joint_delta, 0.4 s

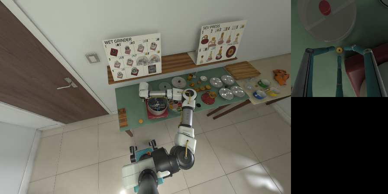R joints 98 37 -107 105 78 -76 -140, 644 -151 35, 16 -7 -98, -85 -51 -10, 36, tips 0 -24 199, 21 12 199, -21 12 199. Torso joints 287. Base. Camera 119 -23 1014, 48 -12 -87, -25 -97 0

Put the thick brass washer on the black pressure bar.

R475489520428576509423499t500500500i499500500m500500501 B500500500
